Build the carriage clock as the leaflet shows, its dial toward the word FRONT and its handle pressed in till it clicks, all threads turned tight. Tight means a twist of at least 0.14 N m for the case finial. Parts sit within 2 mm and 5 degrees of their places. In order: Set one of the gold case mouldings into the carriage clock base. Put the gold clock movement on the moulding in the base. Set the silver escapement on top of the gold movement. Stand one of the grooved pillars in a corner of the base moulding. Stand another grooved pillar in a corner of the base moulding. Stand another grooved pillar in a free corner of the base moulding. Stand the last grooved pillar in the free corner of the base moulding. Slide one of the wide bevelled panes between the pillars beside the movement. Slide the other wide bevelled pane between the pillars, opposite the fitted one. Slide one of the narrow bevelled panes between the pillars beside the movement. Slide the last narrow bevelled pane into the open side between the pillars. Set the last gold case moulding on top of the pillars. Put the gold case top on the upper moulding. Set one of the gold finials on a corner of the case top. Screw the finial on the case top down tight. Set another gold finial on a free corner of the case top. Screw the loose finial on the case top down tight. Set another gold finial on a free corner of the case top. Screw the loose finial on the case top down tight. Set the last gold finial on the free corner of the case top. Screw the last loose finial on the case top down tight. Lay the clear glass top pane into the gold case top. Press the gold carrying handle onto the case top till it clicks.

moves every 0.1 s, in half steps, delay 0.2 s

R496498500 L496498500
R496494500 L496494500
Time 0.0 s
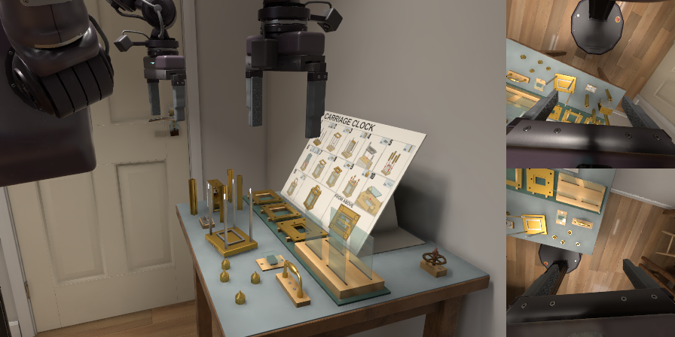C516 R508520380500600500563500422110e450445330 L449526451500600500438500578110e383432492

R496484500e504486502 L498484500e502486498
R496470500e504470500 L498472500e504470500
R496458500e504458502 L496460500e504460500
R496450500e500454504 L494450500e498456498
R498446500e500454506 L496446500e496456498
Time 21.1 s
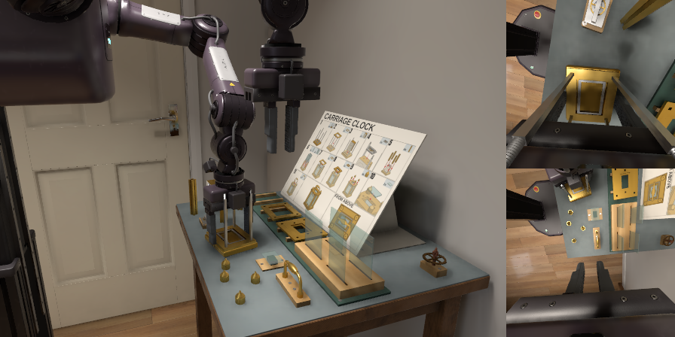C516 R508532394500600500595500532020e493444324 L484595441500600500586500552088e466480497

L498496500
L498488502
L498480502
L498476502
L498478500
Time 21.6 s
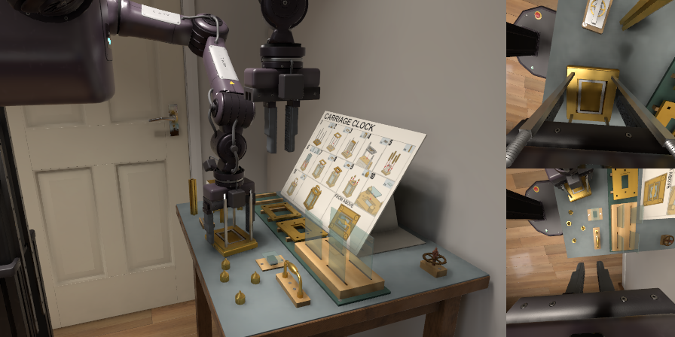C516 R508531394500600500595500532020e493444324 L484592441500600500586500552092e466479498

L498486500
hold
hold
hold
hold
hold
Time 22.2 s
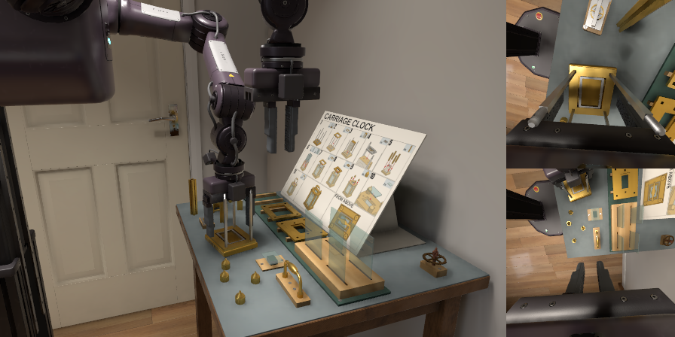C516 R508531394500600500595500532020e493444324 L484590441500600500586500552092e466477499

L498500502
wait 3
L496484502500500500460
L496466502500500500460e502476502
L498438502500500500460e500460510
L496414504e496446520
L494400510500502500500e489438526
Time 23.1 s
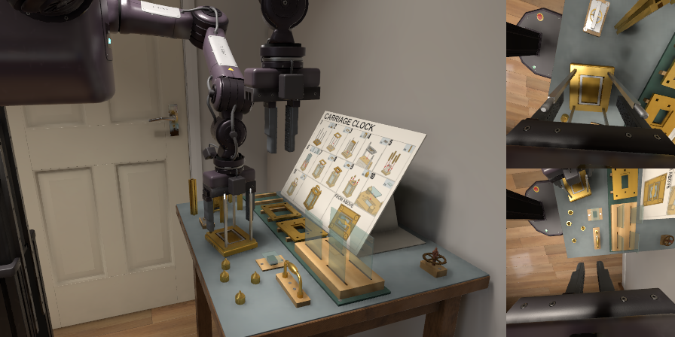C516 R508531394500600500595500532020e493444324 L484582441500600500586500552092e466472500

L492398520500504500470e481436536
L489402536500504500500e471438545
L483414554500504502500e461444553
L478434575500506502500
L474458591500506500500
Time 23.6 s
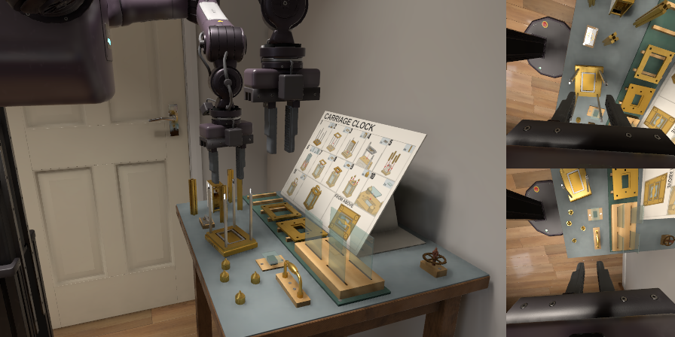C516 R508531394500600501595500532020e493444324 L481554450500600500587500549051e459455511

L470486599500506500500
L469508601
L472528599500504500500e429510558
L474538593500506500500e431514550
L474544585
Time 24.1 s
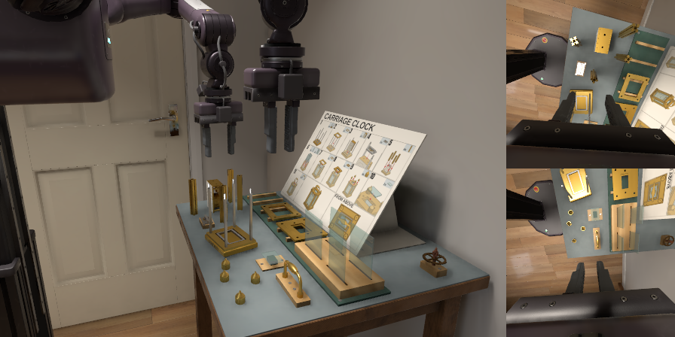C516 R508531394500600500595500532020e493444324 L475554475501600500589500545051e439452532

L476548575500504500500e441542537
L482548562e457542525
L485546546502502500500e470540517
L491544526e488540508
L496540508
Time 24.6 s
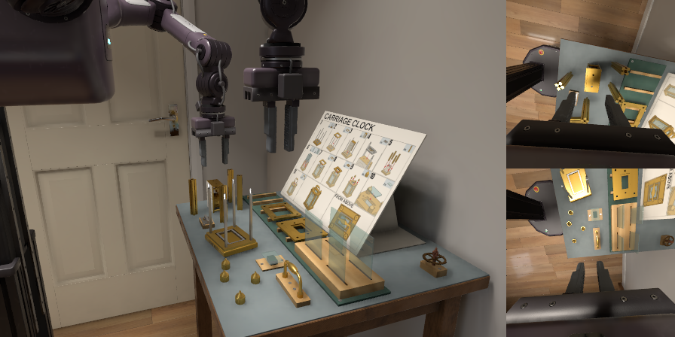C516 R508531395500600500595500532020e493444324 L470567494500600499591500541051e424462541

L498528500
L498518498
hold
hold
L498498500
